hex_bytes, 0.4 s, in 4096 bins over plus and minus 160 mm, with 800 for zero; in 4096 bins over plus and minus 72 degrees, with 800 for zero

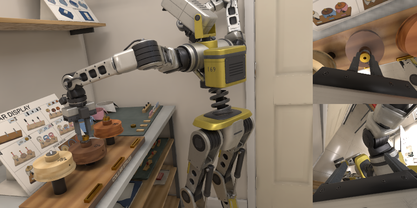R 286 74 1394, 61 64 -46, 24 -70 -67, 110. L -309 322 860, 0 100 0, 72 0 69, 27. Base. Camera 467, -3 26 97, 99 11 0

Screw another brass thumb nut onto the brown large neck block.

80080080080080080000080480082380180393AD7B800800800
